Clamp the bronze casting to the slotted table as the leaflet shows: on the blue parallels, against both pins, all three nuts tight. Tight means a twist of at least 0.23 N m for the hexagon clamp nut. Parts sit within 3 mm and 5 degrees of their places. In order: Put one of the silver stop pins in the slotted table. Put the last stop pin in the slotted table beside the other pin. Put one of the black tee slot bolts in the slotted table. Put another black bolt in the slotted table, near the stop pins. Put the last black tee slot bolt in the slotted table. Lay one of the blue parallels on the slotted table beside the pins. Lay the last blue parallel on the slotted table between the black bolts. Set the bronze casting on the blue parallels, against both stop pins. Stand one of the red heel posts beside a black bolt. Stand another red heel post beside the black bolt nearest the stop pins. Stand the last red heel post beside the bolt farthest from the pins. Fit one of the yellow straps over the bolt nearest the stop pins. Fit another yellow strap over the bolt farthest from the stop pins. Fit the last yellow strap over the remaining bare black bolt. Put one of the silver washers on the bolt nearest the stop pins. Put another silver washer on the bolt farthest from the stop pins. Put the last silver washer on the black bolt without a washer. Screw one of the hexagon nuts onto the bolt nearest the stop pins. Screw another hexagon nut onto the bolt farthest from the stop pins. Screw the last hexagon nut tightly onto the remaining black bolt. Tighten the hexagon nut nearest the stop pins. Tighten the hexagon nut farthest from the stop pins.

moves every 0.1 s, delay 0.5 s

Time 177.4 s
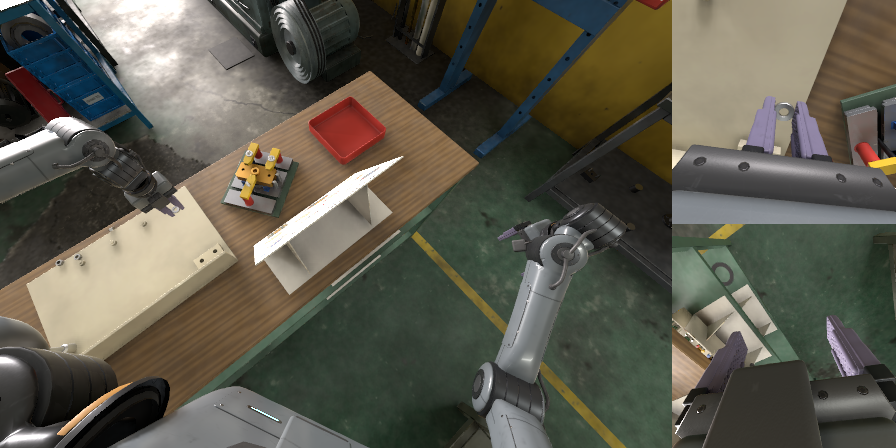C569 R618666289500600500535500406094e577639215 L384671326500600500571500570022e356570267

L545491521e531499530
L543492520e530500525
L532493515e524500519
L520495509e515497510
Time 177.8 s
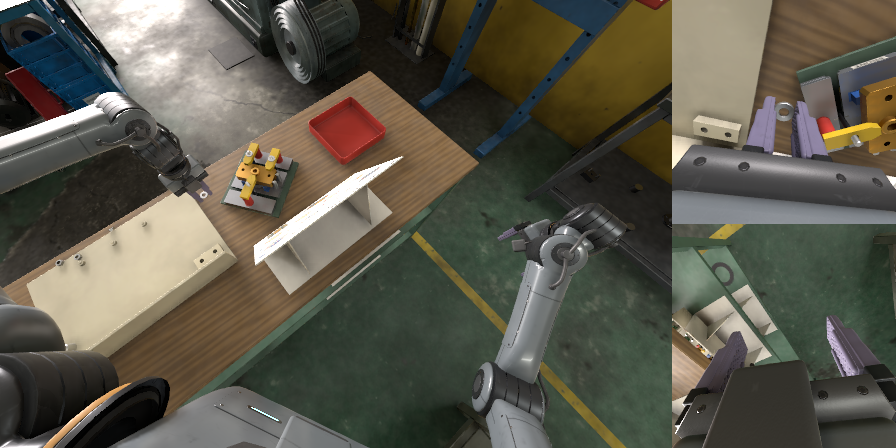C569 R618666289500600500535500406094e577639215 L405667336500600500571500570022e365570282

L509498505e508497505
Le502501501
hold
L500500499
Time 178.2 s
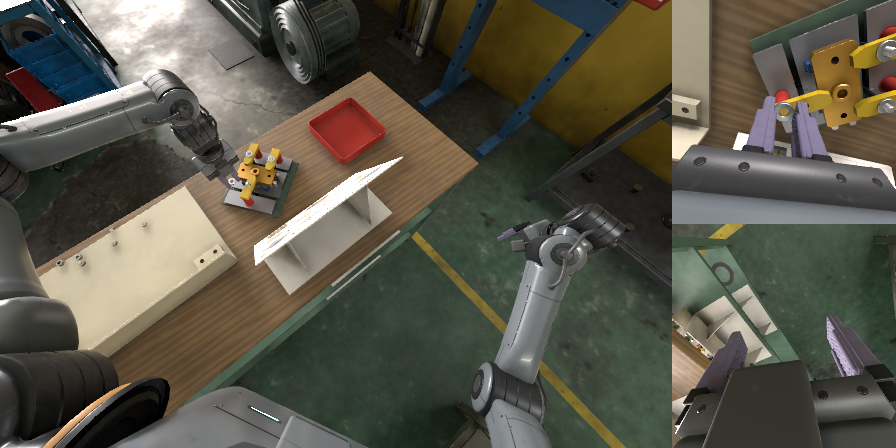C569 R618667289500600500535500406094e577639215 L425664345500600500571500570022e379570295

L501500500
L500506500
L499512500
L500517499
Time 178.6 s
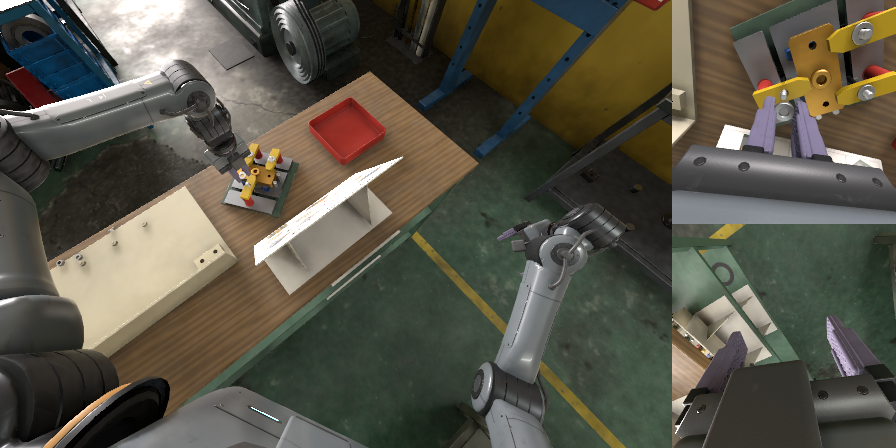C569 R618666289500600500535500406094e577639215 L431662348500600500571500570022e383570298

L500518500
L500514500
L500508500
L500506500
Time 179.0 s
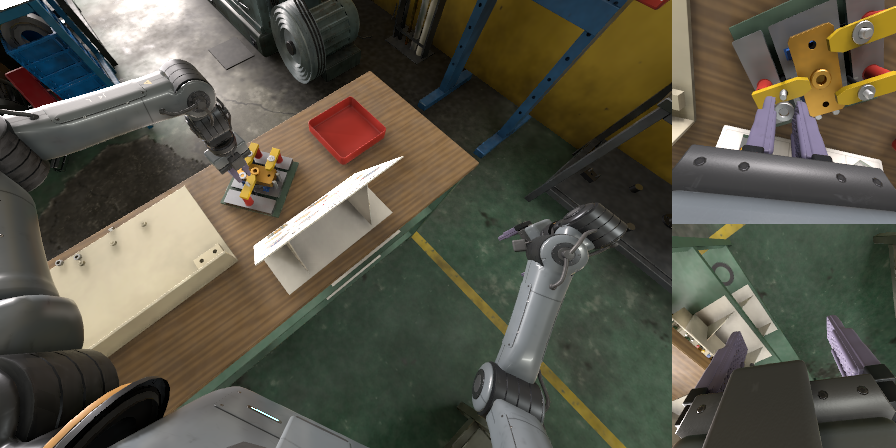C569 R618666289500600500535500406094e577639215 L431662348500600500571500570022e383570298

L500507500
L500507500
L500507500
L500505500
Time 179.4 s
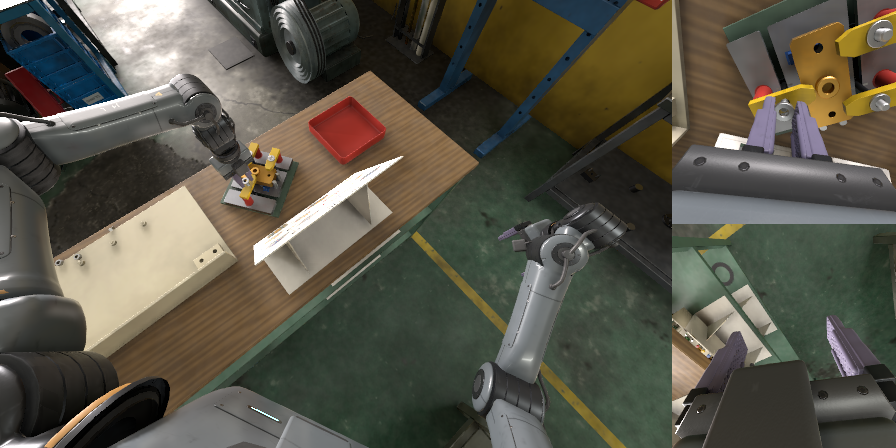C569 R618666289500600500535500406094e577638215 L431670348500600500571501570022e384573299

hold
hold
hold
L500500500500500500510
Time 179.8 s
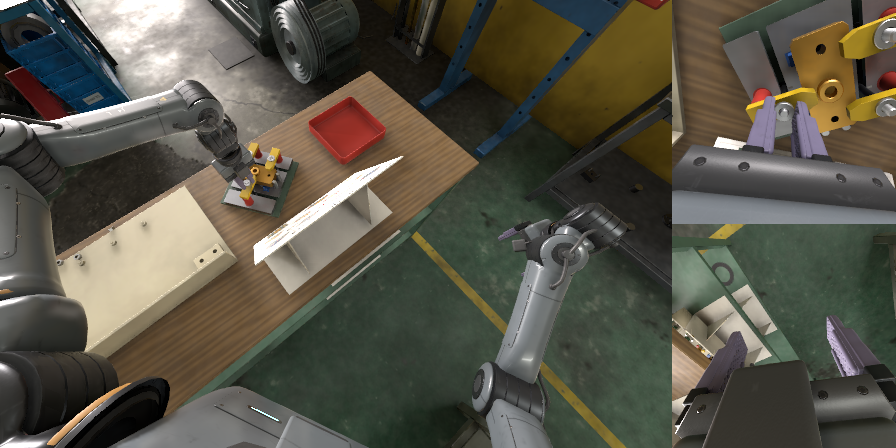C569 R618666289500600500535500406094e577639215 L431672348500600500571500570022e385574299

hold
hold
hold
L500495500
L500487500
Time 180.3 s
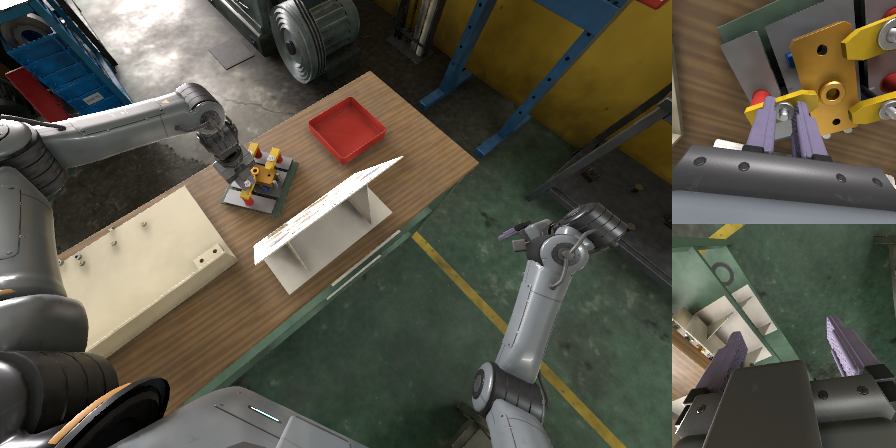C569 R618666289500600500535500406094e577639215 L431674348500600500571500570022e385575299

L493484497500499500500
L482486492500497500500
L469492487500496500500
L458500482500494500500
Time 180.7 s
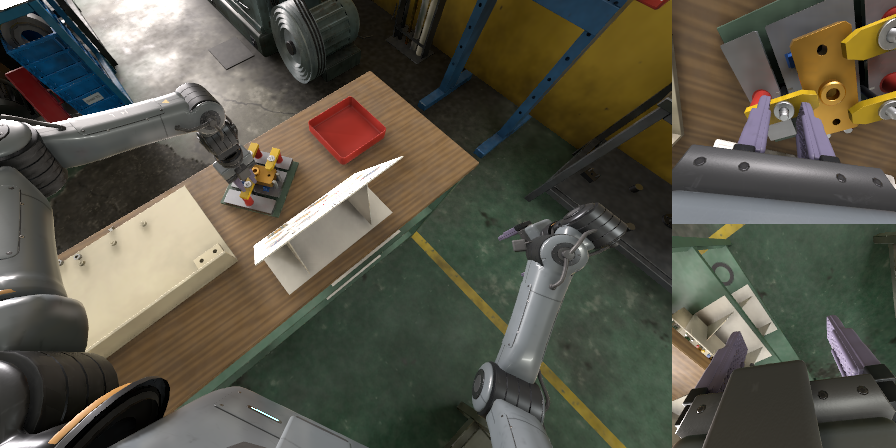C569 R618666289500600500535500406094e577639215 L431674348500600500571500570032e385575299

L452505480500493500500
L451506479500492500500
L451506480500491500500
L451507480500490500500
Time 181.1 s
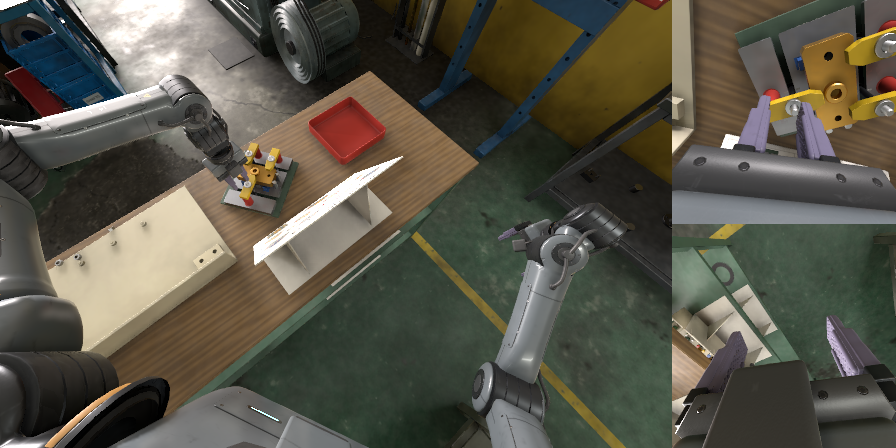C569 R618666289500600500535500406094e577639215 L425668345500600500569500572032e381572296

L452507479500490500500
L452506480500490500500
L451506480500489500500
L451506480500489500500
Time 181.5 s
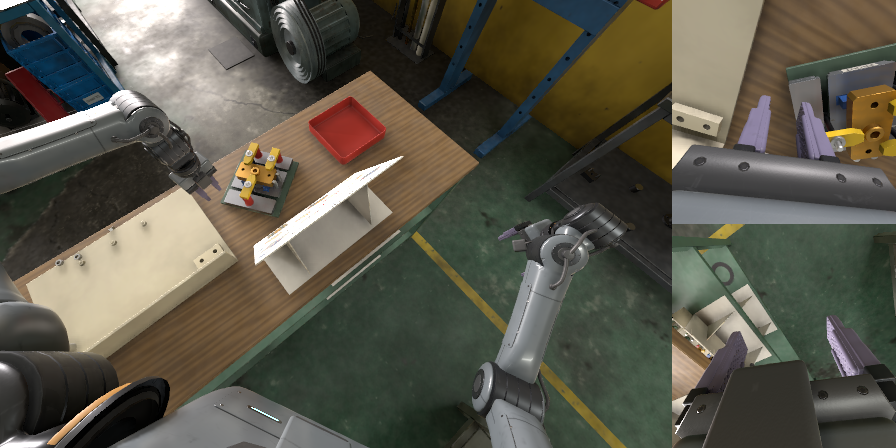C569 R618666289500600500535500406094e577639215 L404669337500600500560500580032e367571284

L451507479500489500500
L452507480500489500500
L452506480500489500500
Re500499500 L452506481500489500500e493499479
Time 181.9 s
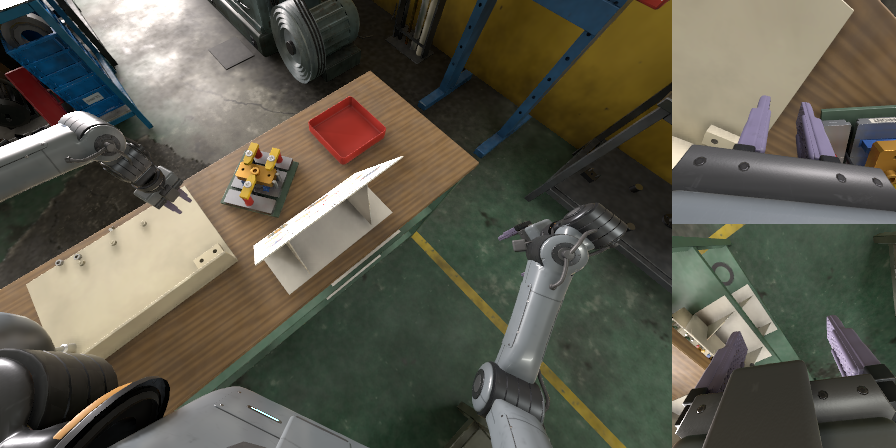C569 R618666289500600500535500406094e577638215 L385672329500600500549500587032e357570270

L451507480500489500500
L452506480500489500500
L451506479500490500500
L452506480500490500500
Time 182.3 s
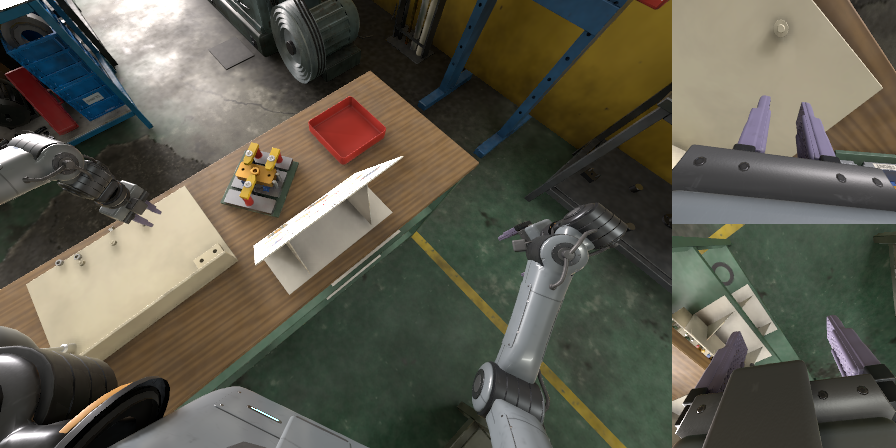C569 R618666289500600500535500406094e577638215 L361675319500600500531500595032e351568258

L451507480500490501500
L452507480500491501500
L453506480500492500500
L453506480500493500500
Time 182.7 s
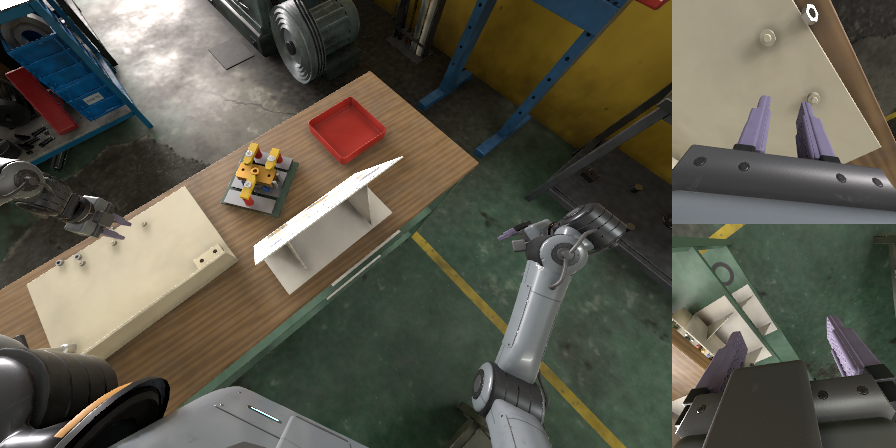C569 R618666289500600500535500406094e577639215 L339678310500600500515500599032e349568250

L460505484500495500500
L473503489500497501500
L485502494500498501500
hold
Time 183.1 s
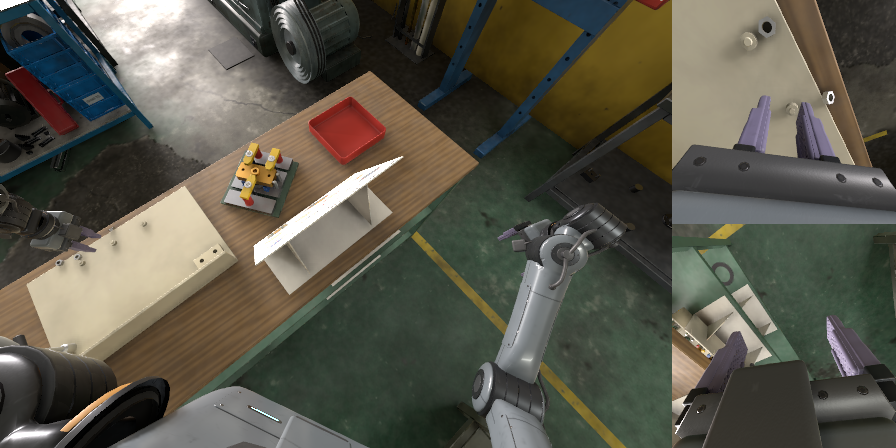C569 R618666289500600500535500406094e577639215 L318681301500600500500500600032e348567248

hold
hold
hold
L500500500500489500496
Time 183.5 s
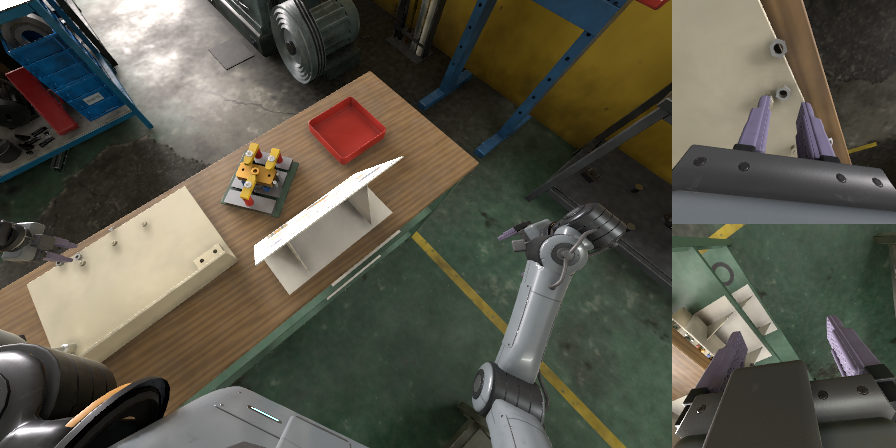C569 R618666289500600500535500406094e577639215 L303683295500600500494500600032e350569253

L500500500500478500500
L500500500500471500500
L500500500501466500500
L500500500500464500500
L500500500500463500500
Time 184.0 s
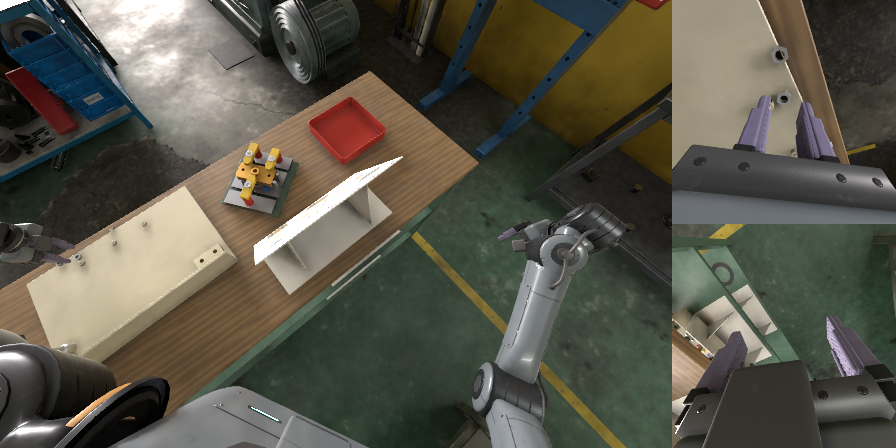C569 R618666289500600500535500406094e577639215 L302683294500600500493500600032e350569253

L500500501500463500500
L500500499500463500500e500497501
L500500500500462500500
L500501500500462500500
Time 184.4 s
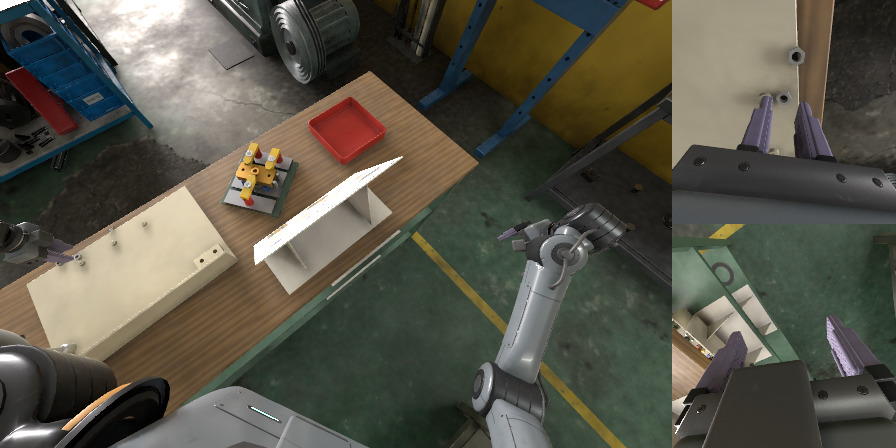C569 R618666289500600500535500406094e577639215 L302683295500600500459500591028e350570253

L500501501500463500500
L500500499500463500500
L500499500500463500500e500498500
L500500500500465500500
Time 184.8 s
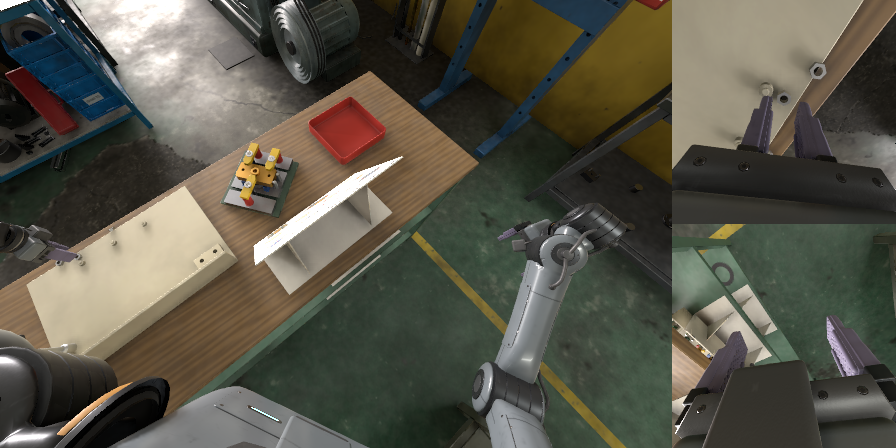C569 R618666289500600500535500406094e577638215 L302683295500600500412500548028e350570253

L500501500500469500500
L501500501501475500500
L500500500500486500500
hold
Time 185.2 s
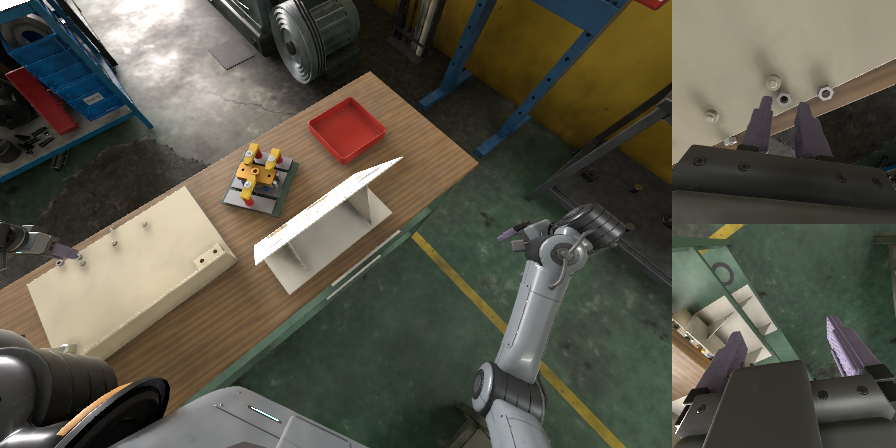C569 R618666289500600500535500406094e577639215 L302684294500600500400500500028e350570253

L500500500500499500500
hold
hold
L500505500
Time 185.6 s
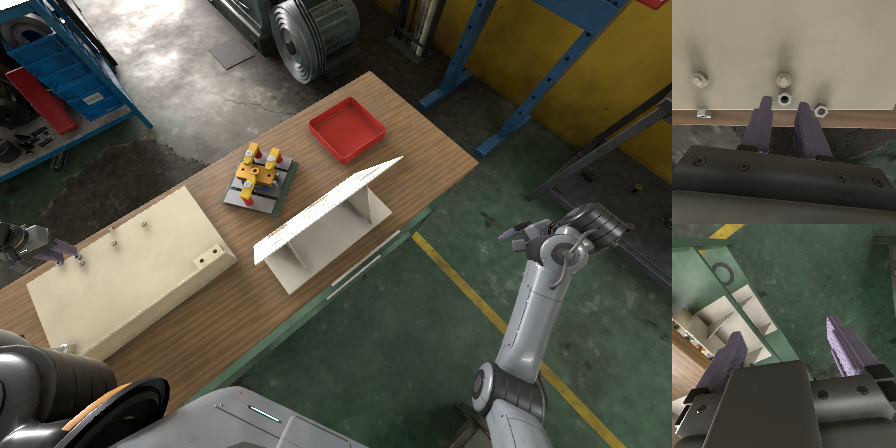C569 R618666289500600500535500406094e577639215 L302684295500600500415500448028e350570253

L500510500
L500514500
L500516500
L500513500
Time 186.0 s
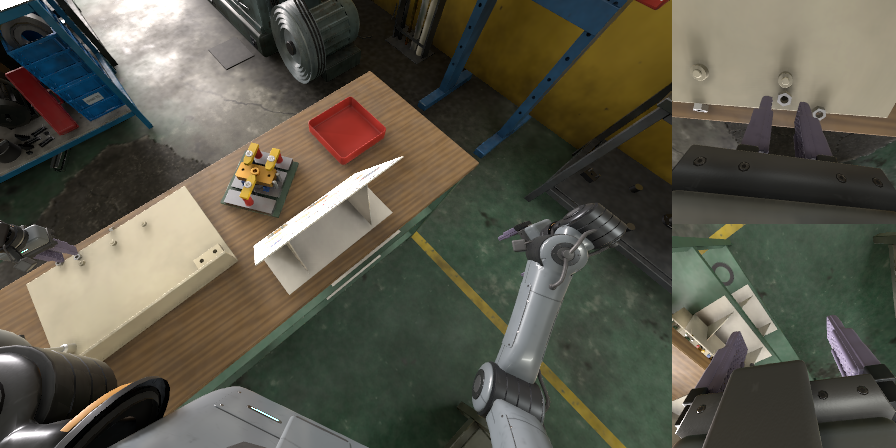C569 R618666289500600500535500406094e577639215 L302684294500600500417500444028e350570253

L500509500
hold
hold
hold
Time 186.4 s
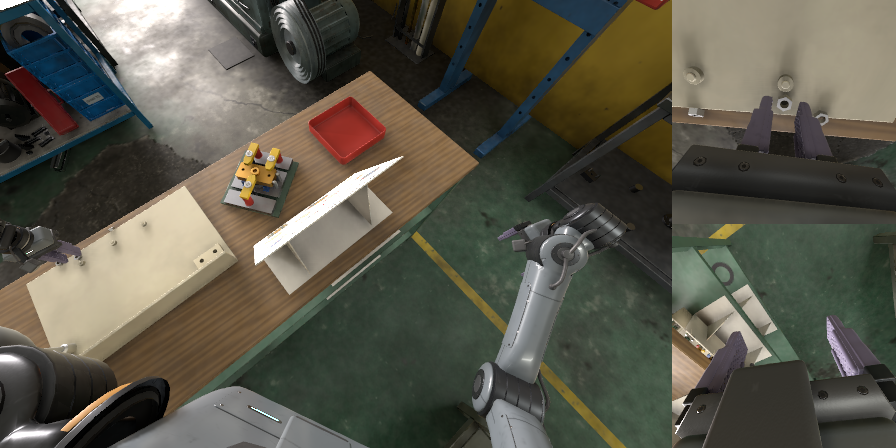C569 R618666289500600500535500406094e577639215 L302687294500600500417500444028e351571255

L500500500500500500472
hold
hold
hold
